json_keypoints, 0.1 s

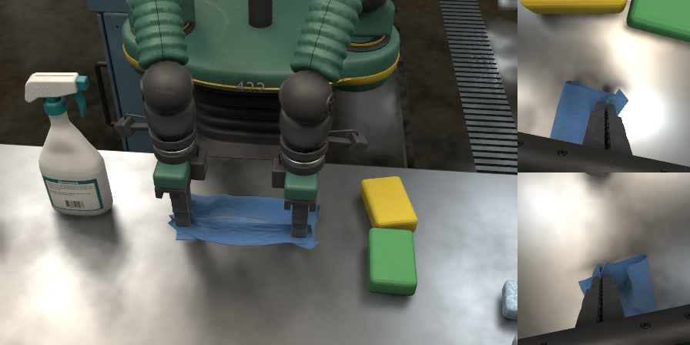R 490 -80 10, 0 0 -100, -100 0 0, 3. L 493 113 9, 0 0 -100, 100 0 0, 3. Base. Camera 1203 132 786, -73 -9 -68, -11 99 -1
{"right": {"points": [490.1, -79.4, 129.9, 501.1, -79.6, 9.9, 478.6, -79.7, 9.9]}, "left": {"points": [493.8, 112.9, 128.8, 504.8, 112.6, 8.8, 482.1, 112.5, 8.8]}, "base": [0.0, 0.0, 0.000]}

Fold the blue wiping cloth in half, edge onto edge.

{"right": {"points": [490.3, -79.6, 132.5, 502.2, -79.9, 12.5, 477.8, -79.9, 12.5]}, "left": {"points": [493.6, 113.1, 131.5, 504.9, 112.9, 11.4, 481.6, 112.7, 11.5]}, "base": [-0.1, 0.1, 0.000]}
